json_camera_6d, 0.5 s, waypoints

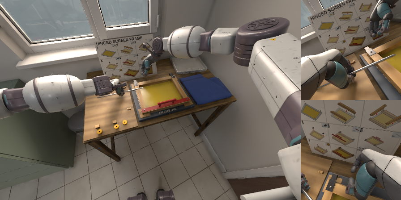R -53 -183 836, -31 90 31, -26 -40 88, 8, tips 24 38 133, 26 78 136, 9 54 92. L -203 -43 782, 17 54 82, 27 78 -57, 0, tips 22 -54 151, 34 -63 153, 9 -63 152. Base. Head -8 54. Camera 641, 0 -59 -80
{"right": {"position": [-0.053, -0.183, 0.836], "rotation": [-0.915, -0.188, -0.358, -0.263, -0.395, 0.880], "gripper": 0.008, "thumb": [0.024, 0.038, 0.133], "index": [0.026, 0.078, 0.136], "middle": [0.009, 0.054, 0.092]}, "left": {"position": [-0.203, -0.043, 0.782], "rotation": [0.947, -0.321, 0.016, 0.272, 0.776, -0.569], "gripper": 0.000, "thumb": [0.022, -0.054, 0.151], "index": [0.034, -0.063, 0.153], "middle": [0.009, -0.063, 0.152]}, "base": [0.000, 0.000, 0.000], "head": [-0.134, 0.935]}

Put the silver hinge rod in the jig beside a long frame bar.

{"right": {"position": [-0.053, -0.183, 0.836], "rotation": [-0.915, -0.188, -0.358, -0.263, -0.396, 0.880], "gripper": 0.008, "thumb": [0.024, 0.037, 0.133], "index": [0.027, 0.078, 0.135], "middle": [0.009, 0.055, 0.093]}, "left": {"position": [-0.203, -0.042, 0.783], "rotation": [0.947, -0.321, 0.016, 0.272, 0.776, -0.569], "gripper": 0.018, "thumb": [0.022, -0.037, 0.153], "index": [0.034, -0.077, 0.154], "middle": [0.009, -0.077, 0.154]}, "base": [0.000, 0.000, 0.000], "head": [-0.133, 0.935]}
